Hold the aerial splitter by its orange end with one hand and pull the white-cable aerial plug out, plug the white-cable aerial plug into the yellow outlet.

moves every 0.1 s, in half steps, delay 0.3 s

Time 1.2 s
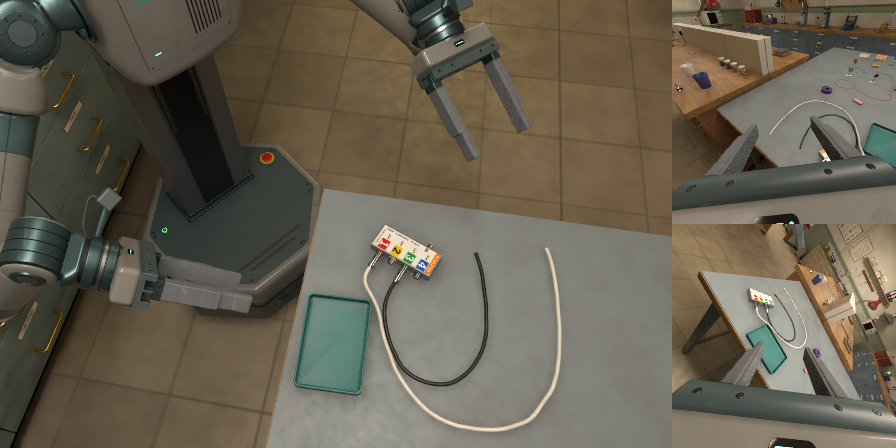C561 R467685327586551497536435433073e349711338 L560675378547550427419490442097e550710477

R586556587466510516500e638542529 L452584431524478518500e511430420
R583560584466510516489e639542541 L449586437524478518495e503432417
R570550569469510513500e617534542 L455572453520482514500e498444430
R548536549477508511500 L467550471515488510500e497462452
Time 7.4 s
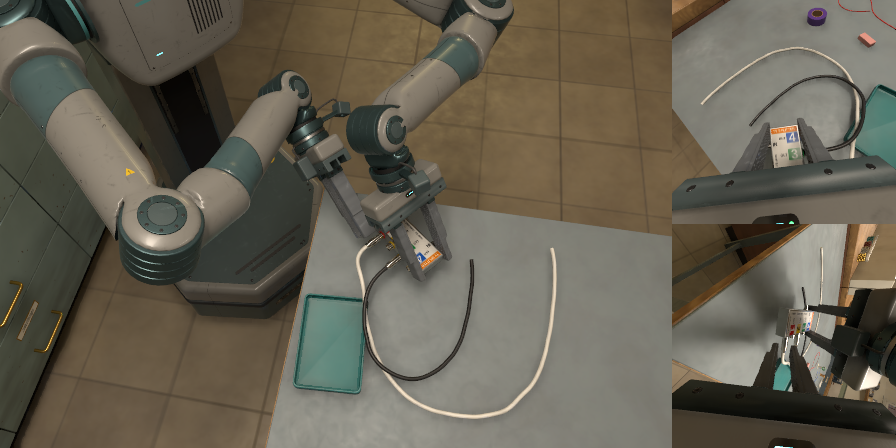C561 R510712362549556433535417457021e442654333 L537715347536582455422500438050e559671448

R504504496e500492500
R509508489e500484498
R512512483e500480498
R512514481e498480496
R510510485e500478498 L498496500
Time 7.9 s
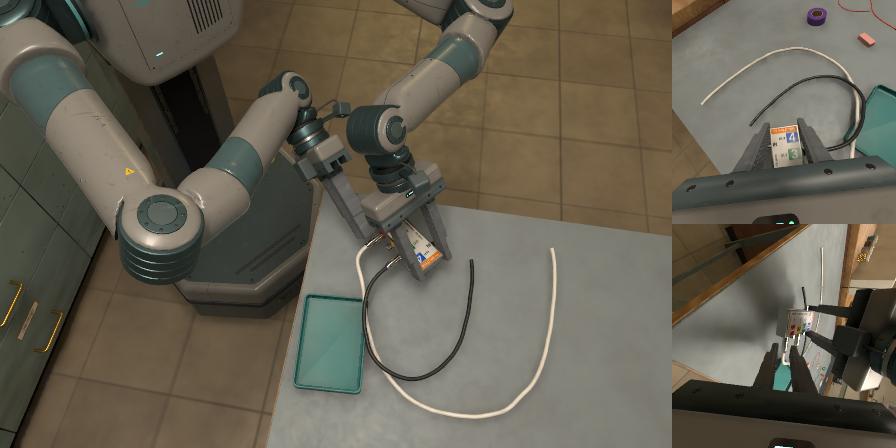C561 R510713362549556433535417456021e442654333 L537715347536582455422500438050e559671448

R507508489e502476500
hold
hold
hold
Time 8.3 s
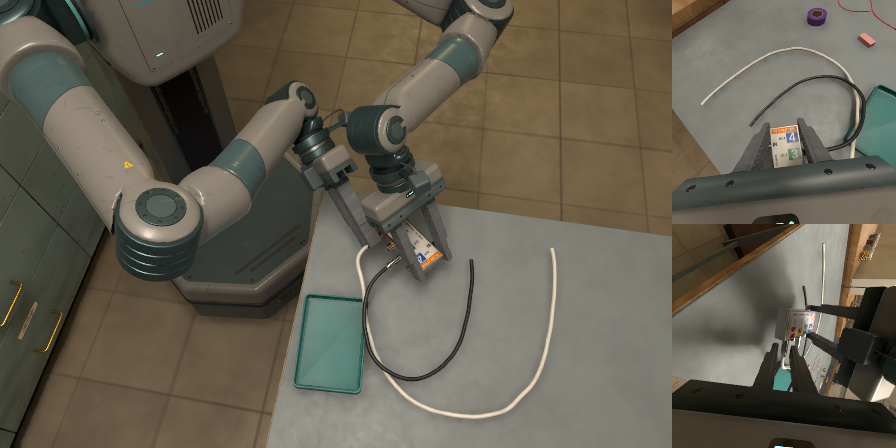C561 R513715358549556433535417457021e442650333 L537715347536582455422500438050e559671448

hold
R498498500500500500479
hold
hold
hold
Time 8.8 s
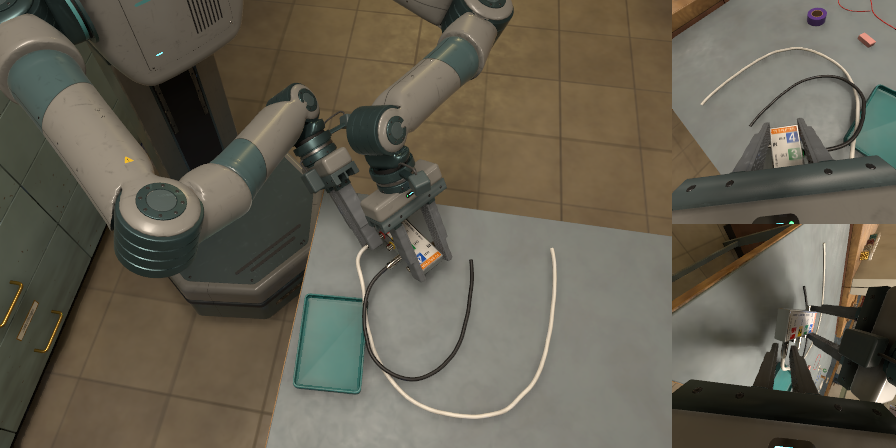C561 R513716358549556433535417456021e443648333 L537715347536582455422500438050e559671448

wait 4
R496498500
hold
hold
R496498496e498486496
R491496493498496502500e496476496
R489496489498494502500e491464493
R486492485494492503500e489462491 L498498502502502502500
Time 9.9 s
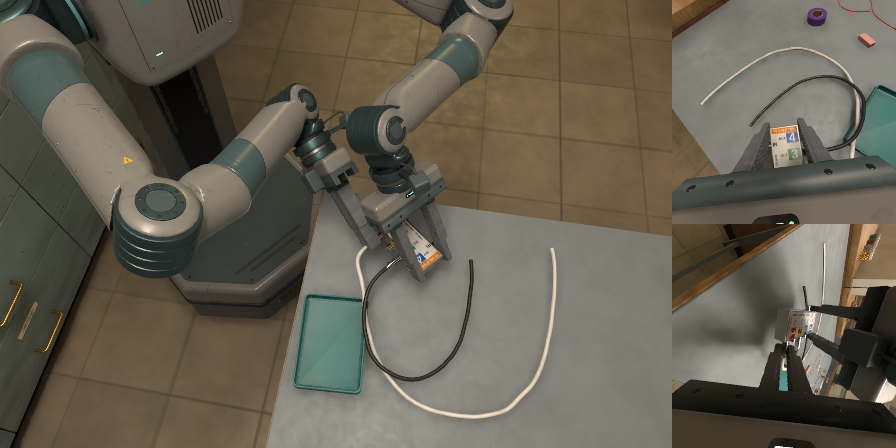C561 R513716358549556433535417457011e442648333 L537715347536582455422500437050e559671448

R488482485487494491500e502468504 L500500504513504509500
R491472487476498480500e526462521 L502502504526504519500
R495462487469500471500e549454543 L503502506535506526500
R497460486464502468500e565452559 L501502506539506528500
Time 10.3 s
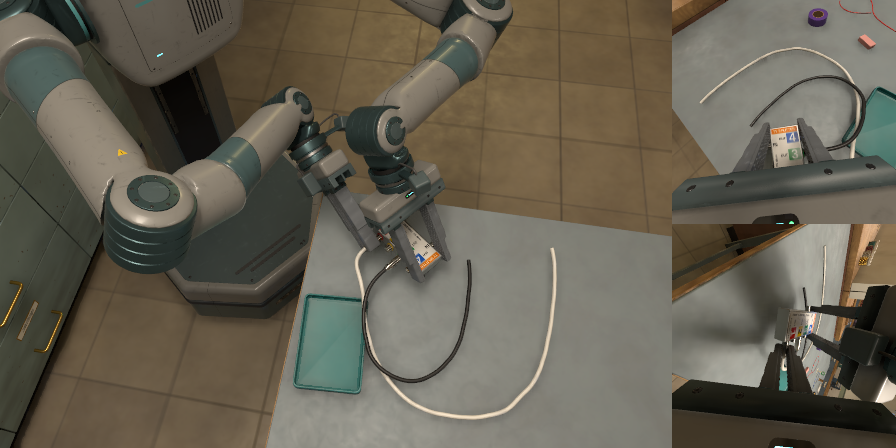C561 R512715357552555435538417459011e442643333 L537715346536582456423499436050e559671447

R498458484464502466500e570458571 L501500508539506530500
R496462484467502469500e566466571 L499500506535506526500
R493482489487502487500e535464541 L501496506513506511500
R490506497507502509500e503462510 L500494504489504491500
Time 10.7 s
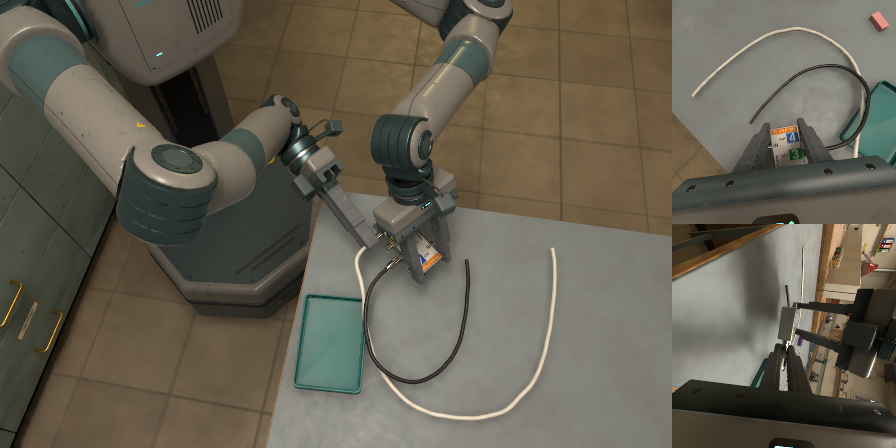C561 R512710355561534428523406475011e448636338 L537716347522593472423499436050e557667443

R489524505525500525500e474460481 L498494502471502477500
R489532509532500533500e460462466 L496494500465500472500
R489536507536500536500e447478453 L498494500463500470500
R492534505534500535500 L498494498465500472500
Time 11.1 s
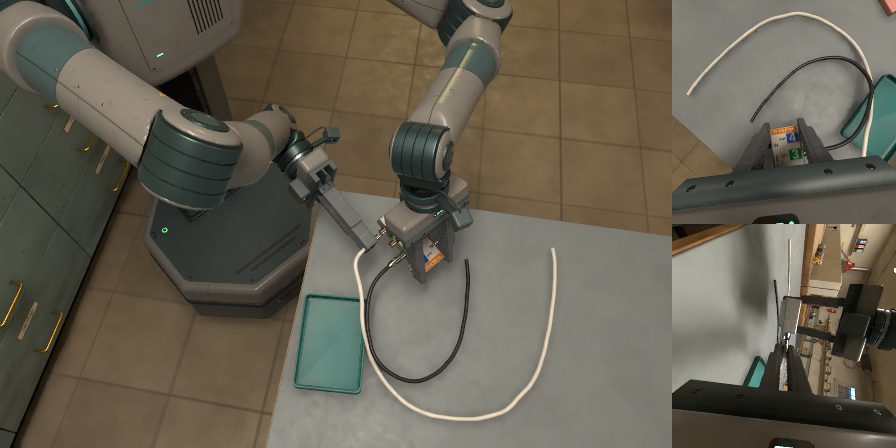C561 R512708353562527426518404480011e456630347 L538716347518596477422500438050e556665440

R494524503525500523500 L498496500474500481500
L496494500
hold
hold
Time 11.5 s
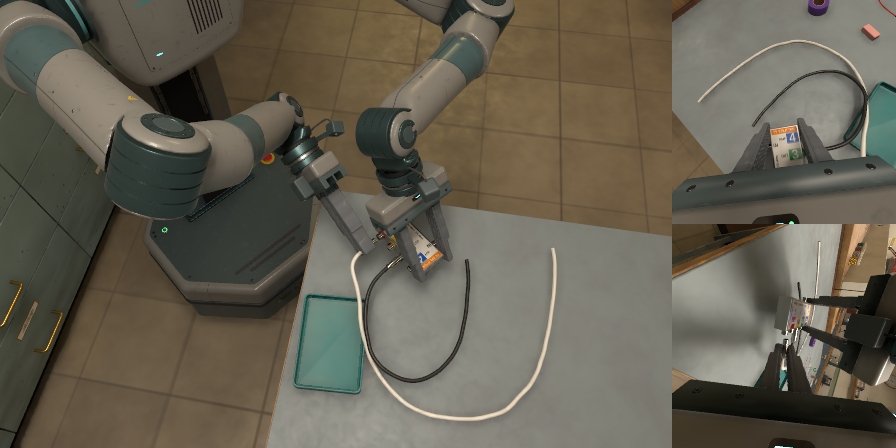C561 R510714354553552433536415463011e449626341 L537715347533584458422500438050e559669447

R498498500
hold
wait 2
L496496500
hold
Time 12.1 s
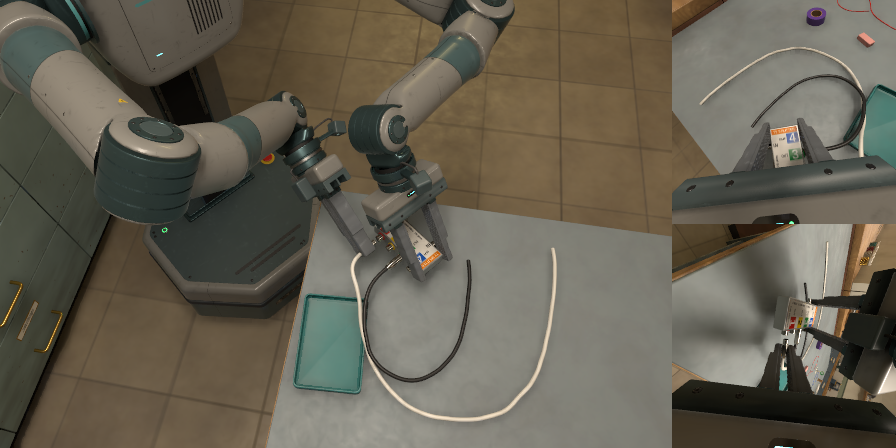C561 R510715354552556435539417460011e446625339 L537715347535582455421500438050e559670448

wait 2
R503500492500502500500
R510500483498504498500
R516502478498506498500
R516502480498506496500
R515500488
R512500497
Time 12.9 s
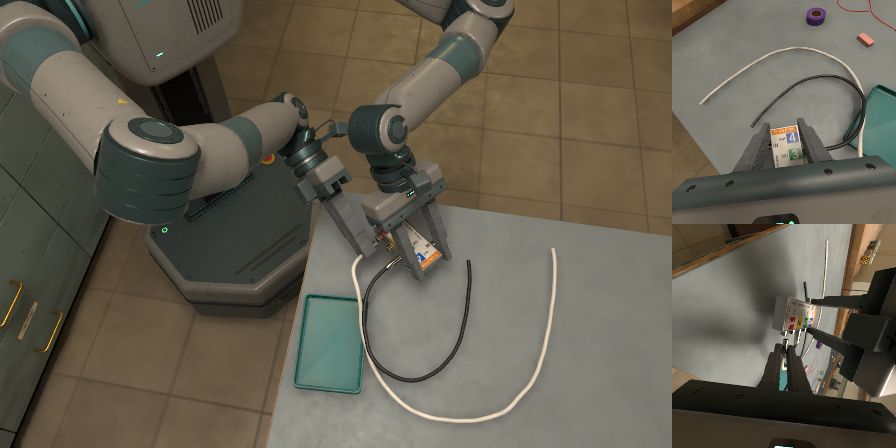C561 R511715353551555434538417460011e446625339 L537715347535582455421500438050e559670448

hold
hold
hold
hold
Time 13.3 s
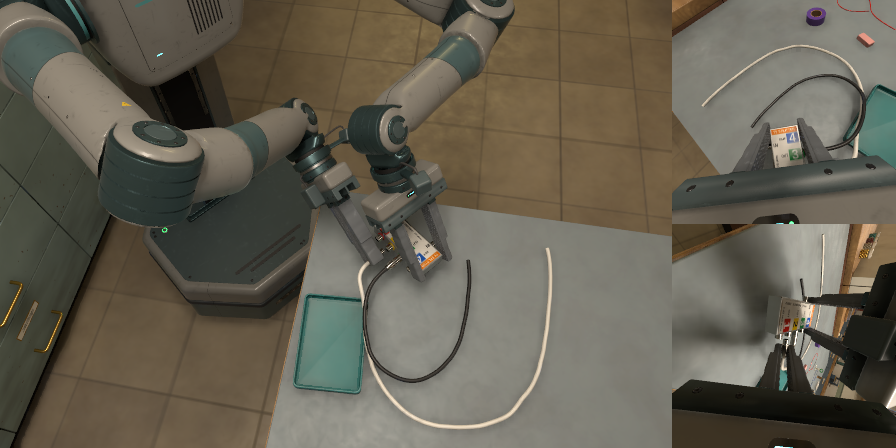C561 R514716351550554433536416460011e447626339 L537715347535582455421500438050e559670448

R498496500
R500496502500502500500
R502496504
R505498508
R507498509500502498500
R507498513500504498500
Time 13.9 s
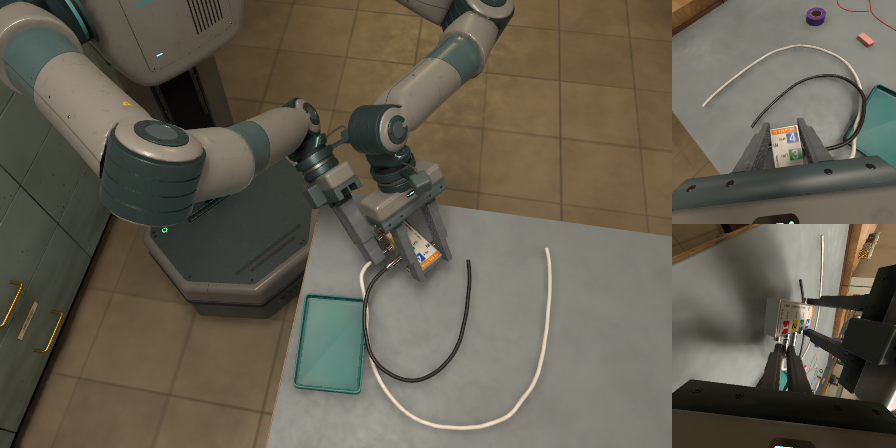C561 R515716351550554432536416459011e447626339 L537715347535582455421500438050e559670448

R510498517502506496500 L496498500
R512496519499508494500 L496498500502498502500
R512486517489506487500 L494500499511498509500
R511476513476502480500 L492500499522498520500
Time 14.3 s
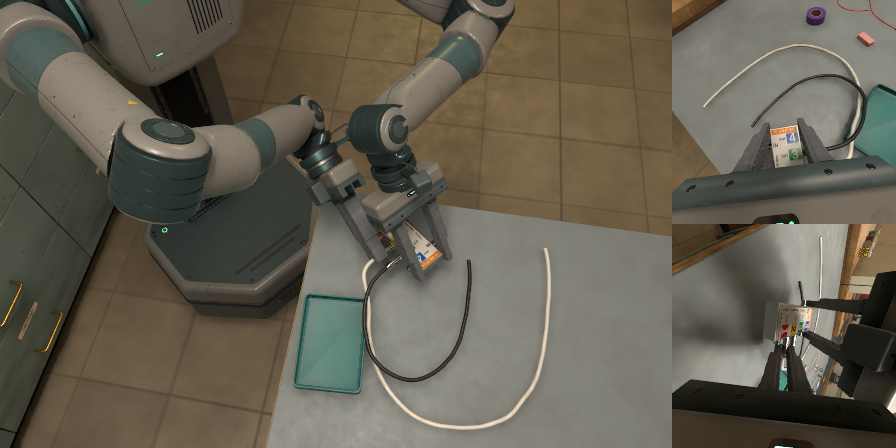C561 R516716352549554431535416459011e449627340 L537715347535582455421500438050e559670448

R511468509465498474500 L490500497531498529500
R511464505461498472500e550524551 L488500497536498532500
R510464503459498472500e550528555 L488500497536498532500
R511468505463498476500e544528550 L488500497533498529500
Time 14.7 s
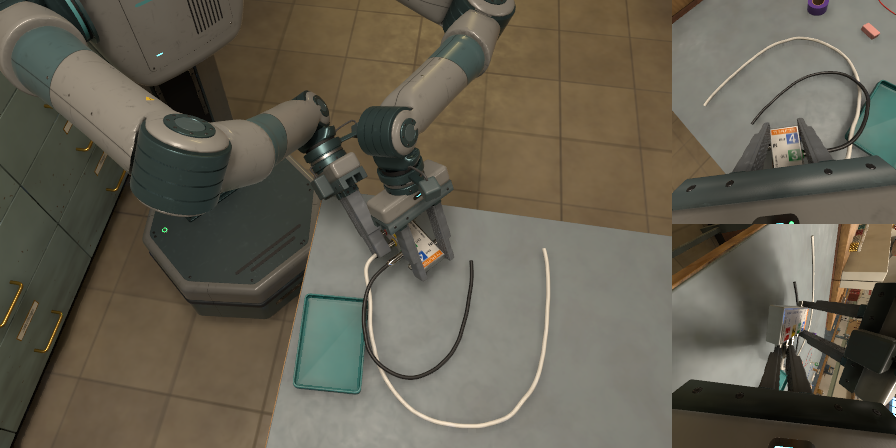C561 R517714353549545425527411464011e453630344 L538715348530587462421501439050e559669447

R509484507485498490500e518516522 L488498497511498513500
R505502511511498505500 L490496497489496493500
R502518514530498517500 L490494497471496477500
R502522514539496522500 L490492497465496472500
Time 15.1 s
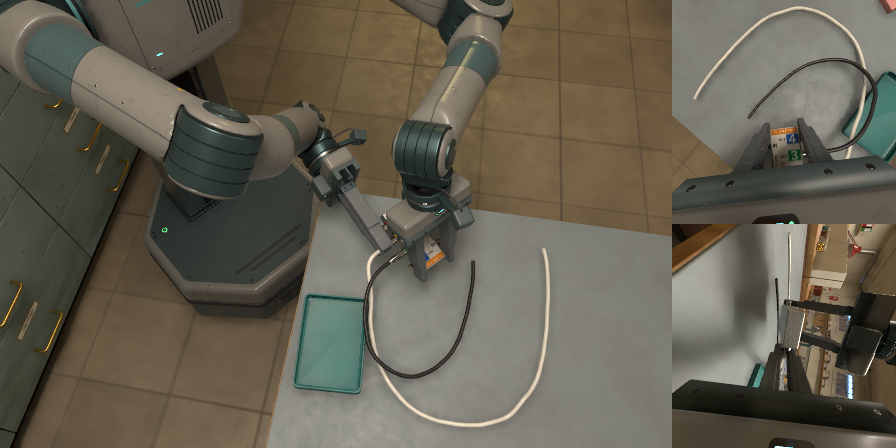C561 R518709353554520418514402485011e461635352 L538716348514597481420500440050e556665441

R502526514541496524500 L489494495463496470500
R503524512541496522500 L491494495463496472500
R505516510530498515500 L491496495472496479500
hold
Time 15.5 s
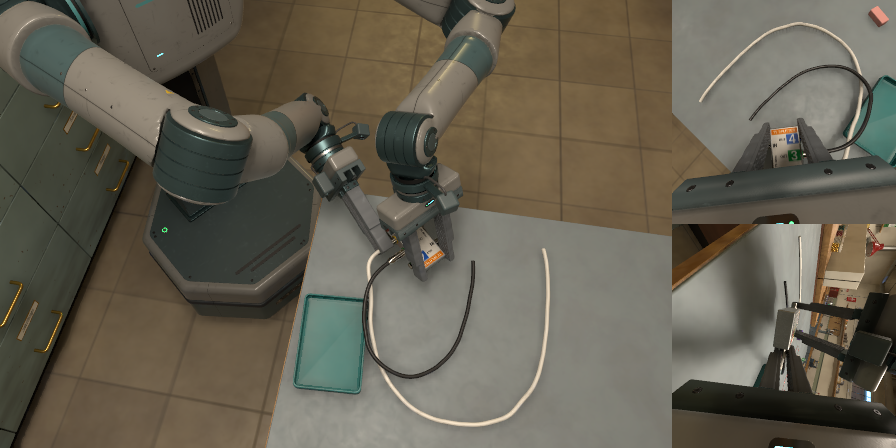C561 R518713354550538422523407470011e458633349 L538715348525591467421500439050e558666444

L490498497494498497500
hold
hold
R500498504500496496500
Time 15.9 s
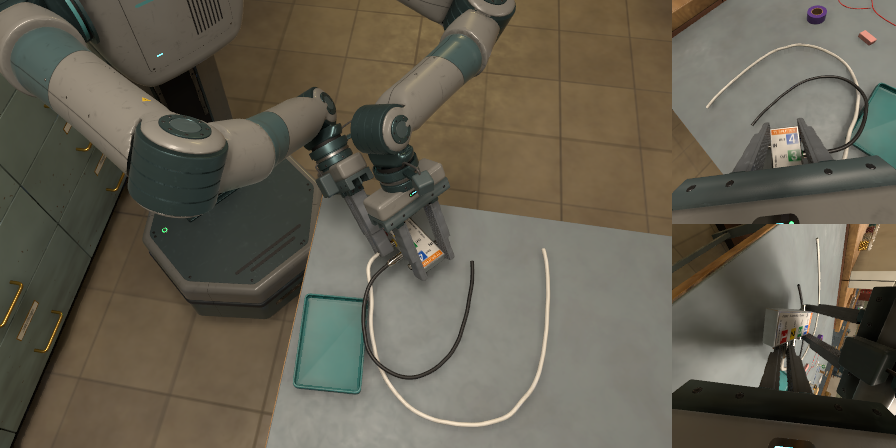C561 R518716355546554429531416456011e453630344 L538715347535582455421501439050e560670449

R498500500500494496500
R491500495
R489498491500494500500
hold
R493496495498498500510
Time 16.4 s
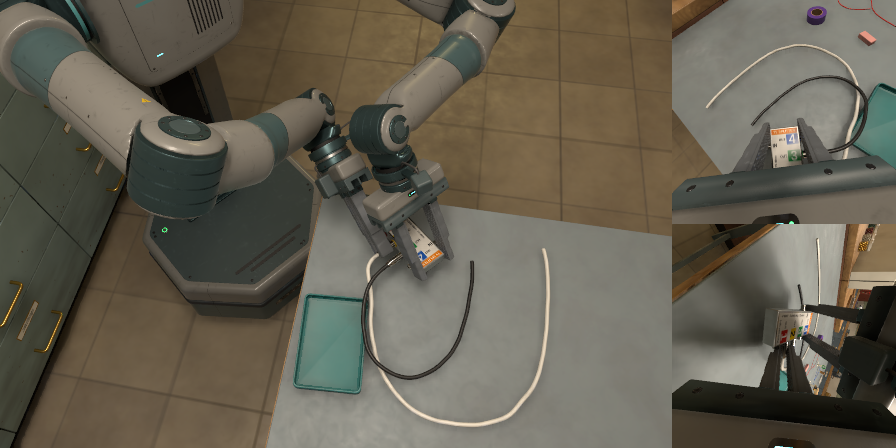C561 R518716354547553430531415457011e452630343 L538715347536582455421501438050e560670448

hold
hold
hold
R496498502500500500503
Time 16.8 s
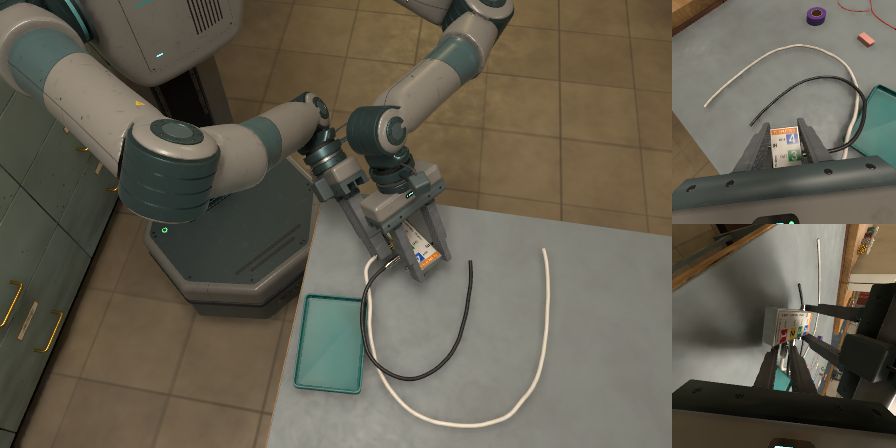C561 R517716353548553430532415458021e451629342 L537715347536582455422500438050e559670448

R493494509
R488488517500500500504
R481478526
R474472535500500500507e505480508 L498496502500498500500
